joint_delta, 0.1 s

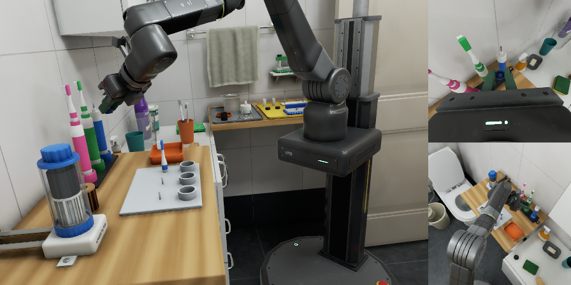R joints 10 47 55 124 -65 86, 713 -244 166, 19 -79 -58, -97 -23 0, 20. Torso joints 485. Camera 1050 515 313, -64 -70 -32, -72 69 -7

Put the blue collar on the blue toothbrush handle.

R547462523529603393480
